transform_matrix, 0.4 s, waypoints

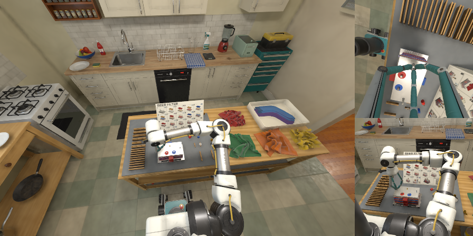R 461 81 155, 2 -1 -100, 97 -26 2, 9, tips 0 -12 199, 9 5 200, -9 5 200. Base. Camera 88 -13 1002, 60 -7 -80, -11 -99 0
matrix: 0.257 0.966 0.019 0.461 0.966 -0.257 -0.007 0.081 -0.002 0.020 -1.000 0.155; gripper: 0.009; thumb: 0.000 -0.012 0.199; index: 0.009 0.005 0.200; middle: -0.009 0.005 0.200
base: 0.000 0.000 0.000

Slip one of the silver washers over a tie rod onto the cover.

matrix: 0.257 0.966 0.026 0.462 0.966 -0.256 -0.013 0.081 -0.006 0.028 -1.000 0.146; gripper: 0.000; thumb: 0.000 -0.006 0.197; index: 0.001 0.000 0.197; middle: -0.001 0.000 0.197
